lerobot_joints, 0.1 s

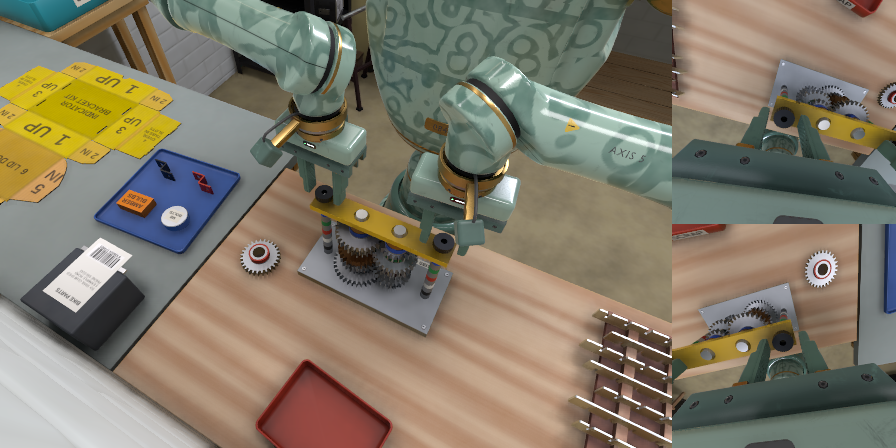R joints 92 31 -93 112 -126 105 50, 403 -93 181, 0 1 -100, -3 -100 -1, 41. L joints 82 30 -81 112 121 -120 -54, 403 94 182, 0 0 -100, 8 -100 0, 41. Torso joints 390. Base. Camera 726 120 625, -50 -30 -81, -49 87 -2
{"right_j1.pos": 92.3, "right_j2.pos": 30.5, "right_j3.pos": -92.9, "right_j4.pos": 112.1, "right_j5.pos": -126.3, "right_j6.pos": 104.7, "right_j7.pos": 50.4, "right_grip.pos": 37, "left_j1.pos": 81.7, "left_j2.pos": 29.7, "left_j3.pos": -80.6, "left_j4.pos": 112.1, "left_j5.pos": 121.2, "left_j6.pos": -119.8, "left_j7.pos": -53.5, "left_grip.pos": 37, "t1.pos": 390.0, "forward.pos": 0.0, "left.pos": 0.0, "turn_left.pos": 0.0}

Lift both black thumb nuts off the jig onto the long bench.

{"right_j1.pos": 88.9, "right_j2.pos": 30.5, "right_j3.pos": -89.1, "right_j4.pos": 112.2, "right_j5.pos": -130.5, "right_j6.pos": 108.9, "right_j7.pos": 76.4, "right_grip.pos": 37, "left_j1.pos": 78.2, "left_j2.pos": 29.2, "left_j3.pos": -76.6, "left_j4.pos": 112.2, "left_j5.pos": 121.9, "left_j6.pos": -124.6, "left_j7.pos": -79.4, "left_grip.pos": 37, "t1.pos": 389.8, "forward.pos": 0.0, "left.pos": 0.0, "turn_left.pos": 0.0}
